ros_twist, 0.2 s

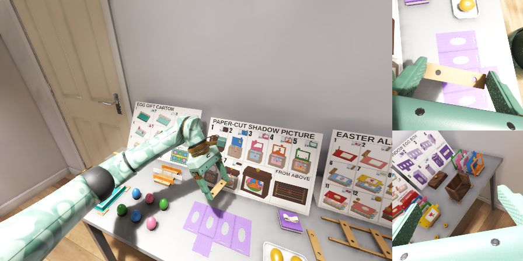R 131 -634 430, 62 -62 -48, -73 -67 -8, 110. L 527 79 145, -20 -55 -81, -93 36 -1, 85. Base. Head 20 28. Camera 184 32 525, 83 30 -47, 34 -94 0

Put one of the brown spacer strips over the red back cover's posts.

right_twist: {linear: {x: 0.000, y: 0.000, z: 0.000}, angular: {x: 0.00, y: 0.00, z: 0.00}}
right_gripper: {position: 0.110}
left_twist: {linear: {x: 0.000, y: 0.000, z: 0.000}, angular: {x: 0.00, y: 0.00, z: 0.00}}
left_gripper: {position: 0.075}
cmd_vel: {linear: {x: -0.036, y: -0.119}, angular: {z: 0.12}}
head: {pan: 0.00, tilt: 0.00}
